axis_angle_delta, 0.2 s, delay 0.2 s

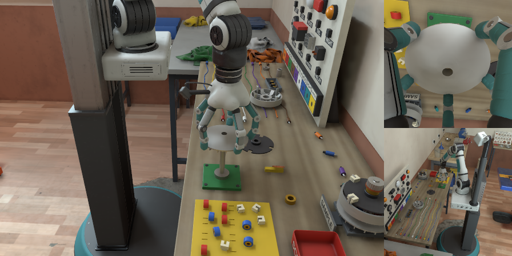R 324 -400 137, 1 0 -100, 79 61 0, 113, tips 0 -67 147, 63 -21 146, 38 51 146, -36 50 147, -61 -20 146. Base. Camera 235 -1089 565, 1 86 -51, 100 -1 0

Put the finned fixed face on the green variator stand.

position: -0.1 0.0 -1.3; rotation: 0.08 0.08 -0.99 0.5; gripper: 9.8; thumb: 0.0 1.4 0.0; index: -2.1 0.7 -0.1; middle: -1.2 -1.8 -0.2; ring: 1.2 -1.7 -0.2; little: 2.1 0.8 -0.2
